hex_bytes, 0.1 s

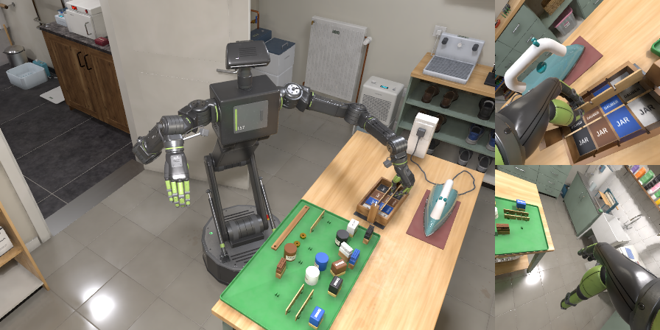R -207 906 950, 0 100 0, 19 0 -98, 96, tips 15 -12 123, 21 106 124, 4 106 125, -13 107 122, -28 104 102. L 649 1182 1237, -19 97 13, -74 -23 63, 0, tips 14 -39 124, 24 -53 126, 7 -53 125, -10 -43 56, -22 -42 51. Base. Camera 1256, 0 64 77, 100 0 0

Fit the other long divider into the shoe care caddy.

7FC8008018008008000008008008008008008008008008008008008008008008007FE7EF7FC800800800FFF800800800800800800800800800800800800800800800800800800
